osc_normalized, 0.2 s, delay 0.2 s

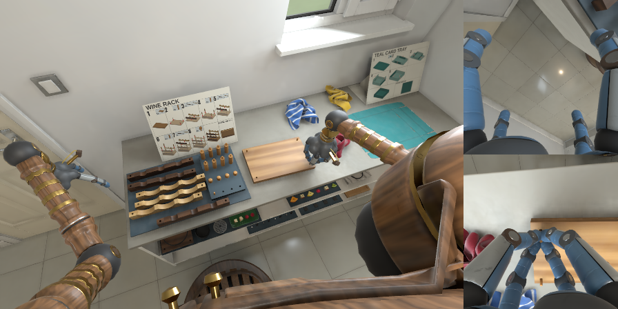R 509 -573 61, 0 0 -100, 74 67 0, 1, tips 0 -10 179, 10 0 180, 0 10 179, -10 0 178. L 638 479 125, 0 0 -100, 0 -100 0, 195, tips 0 110 179, 110 0 179, 0 -110 179, -110 0 179. Base. Head -18 56. Camera 104 -24 941, 53 -17 -83, -30 -95 0

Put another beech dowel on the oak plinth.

[-0.002, -0.004, -0.028, 0.000, 0.000, 0.000, 1.00, 0.000, -0.003, 0.006, -0.006, -0.001, -0.003, 0.014, 0.001, 0.000, 0.000, 0.000, 0.000, 0.000, 0.000, 0.000, 0.000, 0.000, 0.000, -1.00, 0.000, 0.000, 0.000, 0.000, 0.000, 0.000, 0.000, 0.000, 0.000, 0.000, 0.000, 0.000, 0.000, 0.000, 0.000, 0.000, 0.000]
